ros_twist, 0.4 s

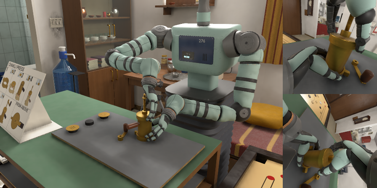R 486 0 114, 35 -21 -91, 50 87 -1, 69, tips 12 -1 105, 20 80 106, 5 82 105. L 484 4 29, 66 -55 -51, -64 -77 -1, 60, tips 13 -1 106, 20 -71 106, 6 -76 106. Base. Camera 1153 536 494, -73 -61 -32, -64 77 -1

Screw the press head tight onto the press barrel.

right_twist: {linear: {x: 0.002, y: -0.007, z: -0.002}, angular: {x: -0.01, y: 0.03, z: 1.95}}
right_gripper: {position: 0.072}
right_thumb: {thumb_x: 0.000, thumb_y: -0.004, thumb_z: 0.000}
right_index: {index_x: 0.000, index_y: 0.004, index_z: 0.000}
right_middle: {middle_x: 0.000, middle_y: 0.000, middle_z: 0.000}
left_twist: {linear: {x: 0.000, y: -0.001, z: 0.000}, angular: {x: 0.00, y: 0.00, z: 0.00}}
left_gripper: {position: 0.045}
left_thumb: {thumb_x: 0.000, thumb_y: 0.000, thumb_z: 0.000}
left_index: {index_x: 0.000, index_y: 0.000, index_z: 0.000}
left_middle: {middle_x: 0.000, middle_y: 0.000, middle_z: 0.000}
cmd_vel: {linear: {x: 0.000, y: 0.000}, angular: {z: 0.000}}
